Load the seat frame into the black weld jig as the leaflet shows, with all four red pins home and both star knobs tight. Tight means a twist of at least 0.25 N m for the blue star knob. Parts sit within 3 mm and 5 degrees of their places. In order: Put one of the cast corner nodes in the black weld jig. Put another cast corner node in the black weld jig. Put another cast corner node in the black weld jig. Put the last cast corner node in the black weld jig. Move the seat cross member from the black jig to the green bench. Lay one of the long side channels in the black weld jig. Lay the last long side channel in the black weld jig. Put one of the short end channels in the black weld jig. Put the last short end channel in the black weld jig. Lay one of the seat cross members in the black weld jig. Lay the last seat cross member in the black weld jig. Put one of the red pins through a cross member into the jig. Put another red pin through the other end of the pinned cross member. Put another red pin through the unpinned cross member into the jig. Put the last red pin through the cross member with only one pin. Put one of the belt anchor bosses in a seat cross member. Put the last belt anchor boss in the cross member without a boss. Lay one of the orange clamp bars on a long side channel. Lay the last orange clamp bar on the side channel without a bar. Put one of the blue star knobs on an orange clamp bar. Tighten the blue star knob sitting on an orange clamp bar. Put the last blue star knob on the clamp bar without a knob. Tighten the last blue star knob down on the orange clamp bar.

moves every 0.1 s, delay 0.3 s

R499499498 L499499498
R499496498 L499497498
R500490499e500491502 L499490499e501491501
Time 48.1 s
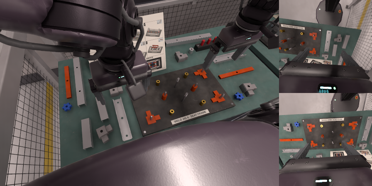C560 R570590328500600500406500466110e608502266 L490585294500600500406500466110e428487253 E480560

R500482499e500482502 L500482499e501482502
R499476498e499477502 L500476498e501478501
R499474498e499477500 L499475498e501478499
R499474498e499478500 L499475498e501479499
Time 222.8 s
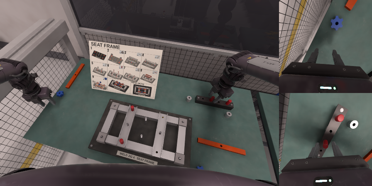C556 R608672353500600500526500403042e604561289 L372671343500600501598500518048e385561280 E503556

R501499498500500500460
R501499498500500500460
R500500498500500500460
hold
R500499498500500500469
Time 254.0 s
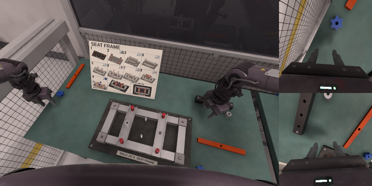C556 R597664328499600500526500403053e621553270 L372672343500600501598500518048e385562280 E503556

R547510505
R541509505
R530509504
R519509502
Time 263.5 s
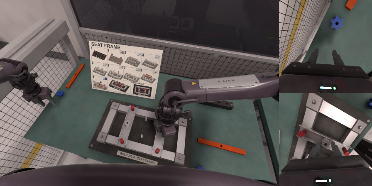C556 R528659302500600500527500404045e596562295 L372672343500600501598500518048e386561280 E503556

R538502526500502500500
R542504529500502500500
R543505529500502500500e515493488
R542505529501502500500
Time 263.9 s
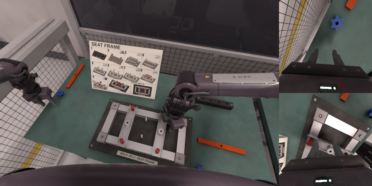C556 R541659311500600500524500403048e605559289 L372672343500600501598500518048e386561280 E503556

R541505529501502500500
R542507529500503500500
R543507529
R542508529500502500500
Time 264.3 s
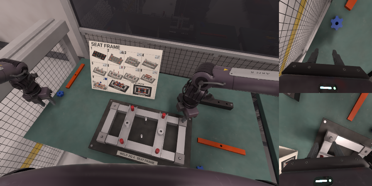C556 R559661324500600500522500402048e611557284 L372672343500600501598500518048e385562280 E503556

R542508529501502500500
R541509529501502500500
R541509528500502500500e488504511
R537509525500502500500e485504514
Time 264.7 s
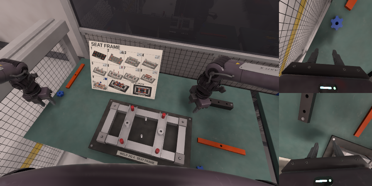C556 R577665338499600500518500402048e611558283 L372672343500600501598500518048e385562280 E503556

R532509523501502500500
R524509516
R515508510
R508505504
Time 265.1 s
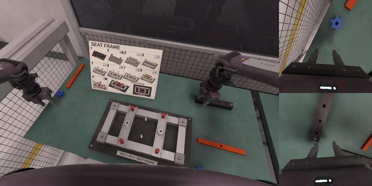C556 R593669349499600500515500401048e607560287 L372672343500600501598500518048e385561280 E503556

hold
hold
hold
B501504496
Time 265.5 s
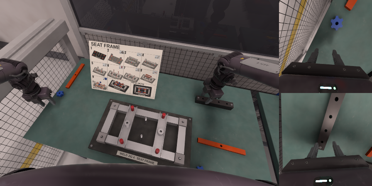C556 R597672353499600500515500401048e604562289 L372671343500600501598500518048e385561280 E503556

B503513485
B506524472
R498499499500501499500 B509535460
B512543450
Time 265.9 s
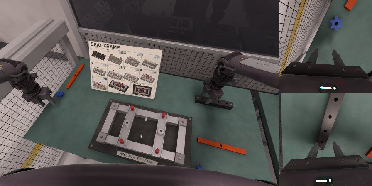C556 R597672353499600500515500401048e603562290 L371671343499600501598500518048e384561279 E503556

B514549443
B515553439
B515554438
B515551440
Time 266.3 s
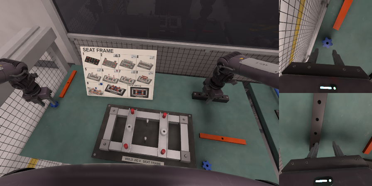C556 R597672353500600500514500401048e605562291 L372672343500600501598500518048e387562277 E503556

B513547445
B511540452
B509532462
B506521475
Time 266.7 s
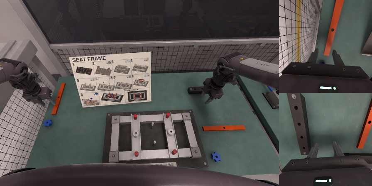C556 R598672352500600500514500401048e606562290 L372672343500600501598500518048e387561277 E503556

B502511488
hold
L502497497
hold
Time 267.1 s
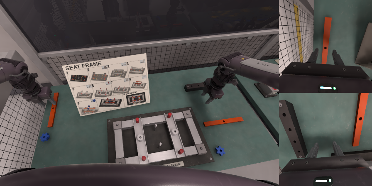C556 R598672352500600500514500401048e606562288 L373672343500600501598500518048e386561279 E503556

hold
hold
hold
hold
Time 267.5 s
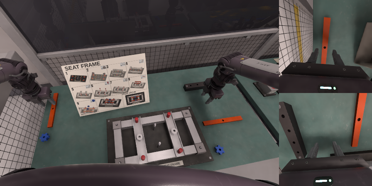C556 R597672353500600500514500401048e604562289 L372671343500600501598500518048e385561280 E503556

hold
hold
L501505497
L501513496
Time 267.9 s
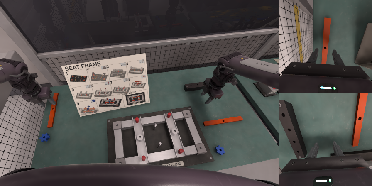C556 R597672352500600500514500401048e604562288 L372672343500600501598500518048e385561279 E503556

L501520496499500500500
L501523496
L501520497
L501514498
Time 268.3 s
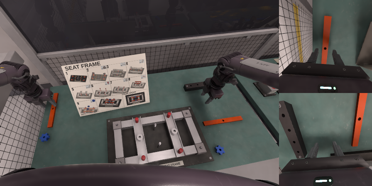C556 R597672353500600500514500401048e604562289 L372678342500600500598500518048e387564281 E503556

L501506498
L501501498
hold
L501499499500500500460
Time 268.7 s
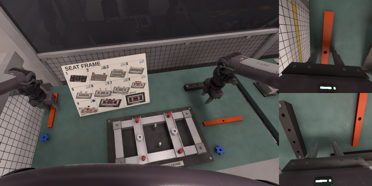C556 R597672352500600500514500401048e604562288 L372684342500600500598500518048e390569283 E503556

L501499499500500500460
L501499498500500500460
hold
L500498498500500500468
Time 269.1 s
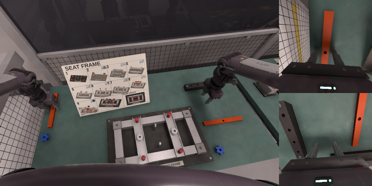C556 R597672353500600500514500401048e604562289 L372684342500600500598500518047e390569283 E503556

hold
L501497499
L501494499
L501489499
L501483499
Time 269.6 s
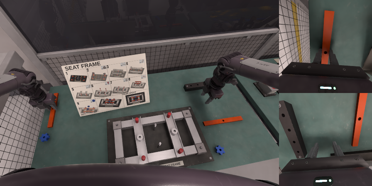C556 R597672352500600500514500401048e604562288 L372684342500600500598500518024e390569283 E503556

L501479499
L501477498
L502479498
L502484499
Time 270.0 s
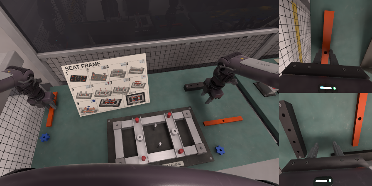C556 R597672352500600500514500401048e604562288 L372678341500600500598500518024e387565281 E503556

L501489499
L501493499
hold
hold
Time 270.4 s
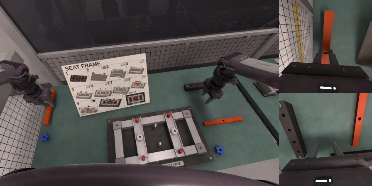C556 R597672352500600500514500401048e604562288 L372673342500600500598500518024e385562279 E503556

hold
L509494493501497500500
L517491487501494500500
L527489482500491500500
L535489477500489500500
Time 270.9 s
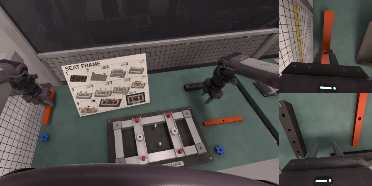C556 R597672352500600500514500401048e604562288 L373672341500600500598500520024e384561277 E503556

L543489474500487500500
L546489473499486500500
L549489474499486500500
L549489476500485500500
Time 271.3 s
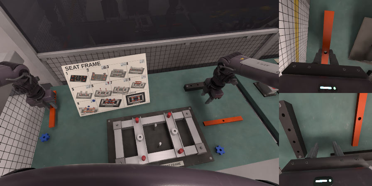C556 R598672352500600500514500401048e604562288 L385669333500600501594500533024e378559268 E503556

L549490477500485499500e501497503
L550490478500485499500
L552489480500485500500
L552490481500485500500
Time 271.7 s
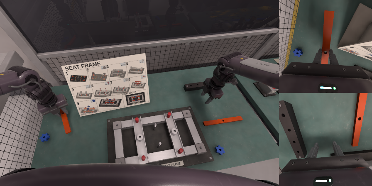C556 R597672353500600500514500401048e604562289 L408664322500600500583500556024e376558265 E503556

L552491483500484500500
L552491484499484499500
L553491486499484499500
L553491488500484500500
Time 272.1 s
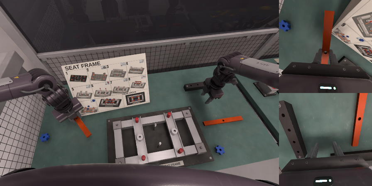C556 R597672353500600500514500401048e604562289 L428661315499600501569500572024e379559271 E503556

L553492488500485500500e530507536
L554492490500485500500e537503539
L554492492500484500500e544492542
L554492494500484499500e549488539
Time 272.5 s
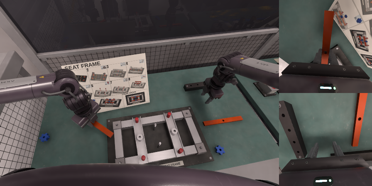C556 R597672353500600500514500401048e604562289 L454658309500600500547500588024e389563285 E503556

L553492497500485499500e552487534
L554493497500485500500e555488530
L554493499500485500500e558491524
L553494500500485500500e554498517
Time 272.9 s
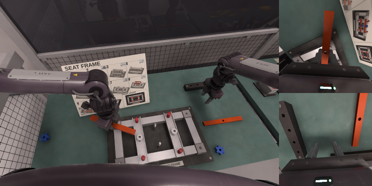C556 R597672352500600500514500401048e604562288 L478655306500600500525500597024e410559302 E503556

L552495502500485499500e553499511
L551497503500485499500e553496507
L546499504501487499500e546499503
L538501503501489499500
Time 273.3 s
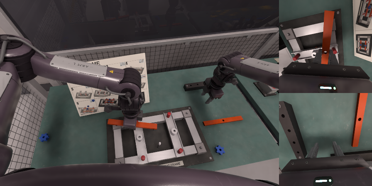C556 R597672352500600500514500401048e603562288 L501654307499600500502500600024e434557310 E503556

L526504502500492499500
L515505502500496500500
L505503501
hold
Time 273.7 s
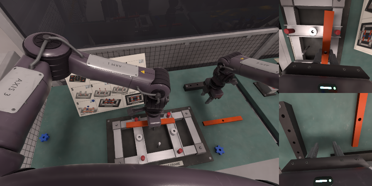C556 R597672352500600500514500401048e603562288 L517655309500600500486500599024e450559310 E503556

hold
L499497499500499499500
hold
L499498498500500500500
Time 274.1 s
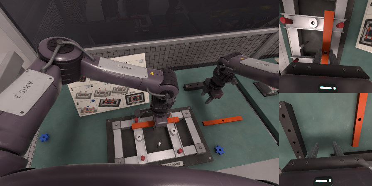C556 R597672352500600500514500401048e603562288 L520657309499600500484500599024e452560310 E503556

hold
L498499497
L497500497
L497502497
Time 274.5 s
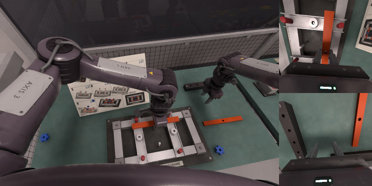C556 R597672352500600500514500401048e603562288 L520657309500600500483500599024e452560310 E503556

L498503498
L499503499
L499503499
L499503499
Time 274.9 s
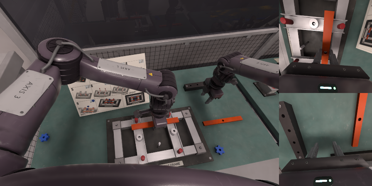C556 R597672352500600500514500401048e603562288 L520658308500600500483500599024e452561310 E503556

L499503499
L499503499
L499503499
L499503499
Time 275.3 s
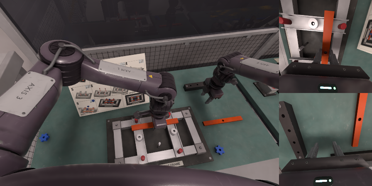C556 R597672352500600500514500401048e603562288 L520660308500600500483500599024e452562309 E503556

L499503498
L499503498
L499503499
L499504499
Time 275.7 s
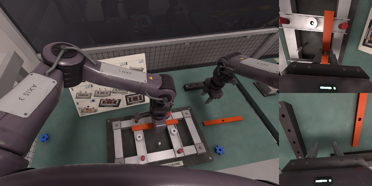C556 R597672352500600500514500401048e603562288 L520663308500600500483500599024e453563309 E503556

L498503499
L498501499
hold
hold
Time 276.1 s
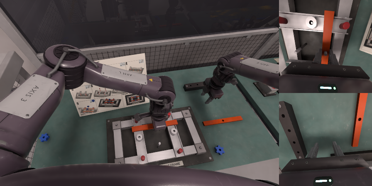C556 R597672353500600500514500401048e603562289 L520665309500600500483500599024e453564309 E503556

L499498499
hold
hold
hold
hold
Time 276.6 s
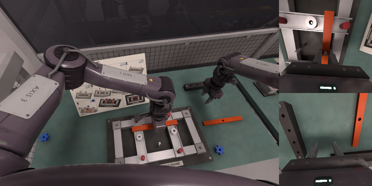C556 R597672353500600500514500401048e603562289 L520665309500600500483500599024e453564309 E503556

hold
hold
hold
L499499499500500500513
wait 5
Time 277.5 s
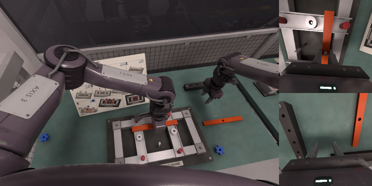C556 R597672353500600500514500401048e603562289 L520665309500600500483500599029e453565309 E503556

L498498498
L498492498
L498485499500500500529
L498480499
L495479499500499500500
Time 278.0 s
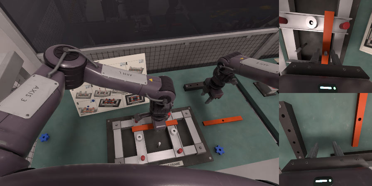C556 R597672353500600500514500401048e603562289 L520663308500600500483500599037e453564309 E503556

L485486500500495500500
L474495501500491500500
L463499502500488500500
L455501503500486500500e460499498
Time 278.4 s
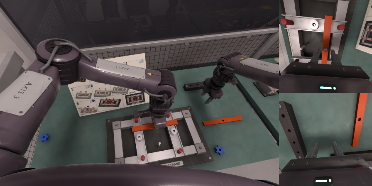C556 R597672353500600500514500401048e603562289 L517656309500600500480500598048e448560310 E503556

L450503503500484500500e455497495
L448504503500483500500
L448505503500483500500
L447505503500483500500
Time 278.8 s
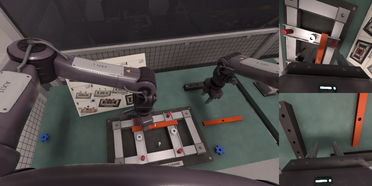C556 R597672353500600500514500401048e603562288 L499657310500600500460500592066e431560309 E503556

L447505503500483500500
L448505503500483500500e459498478
L448506503500483500500e462496476
L447505504500483500500
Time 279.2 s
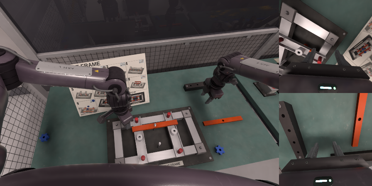C556 R597672353500600500514500401048e603562289 L476659312500600500437500578066e409560301 E503556

L448505503500483500500
L448506503500483501500
L448506503500483501500
L448506503500483500500e477497471
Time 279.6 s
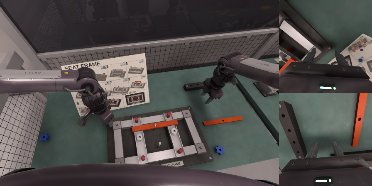C556 R597672353500600500514500401048e604562289 L451662314500600500417500556066e392559289 E503556

L448506504501483500500e480496472
L449506504501483500500e484496475
L449506503500483500500
L449506504500483500500
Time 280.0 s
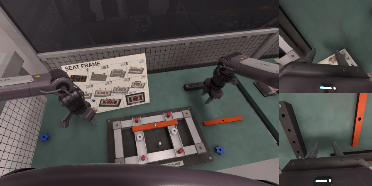C556 R597672353500600500514500401048e604562289 L431664316500600500407500536066e381558275 E503556

L449506503500483500500
L449506503500483500500
L449506504501483501500
L451506503500484501500
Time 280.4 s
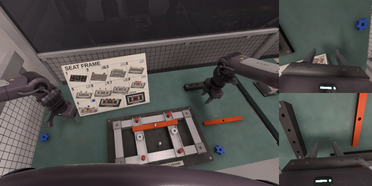C556 R597672353500600500514500401048e604562289 L408667318500600500401500511066e376557265 E503556

L456505502500485500500
L464503503501487500500
L474502501501491500500
L483501500500494501500
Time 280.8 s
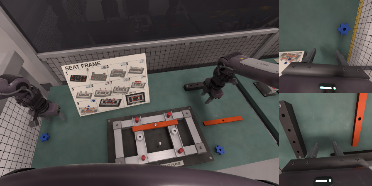C556 R597672353500600500514500401048e604562289 L387670320500600500401500486066e374557260 E503556

L492500499
hold
L501499499
hold
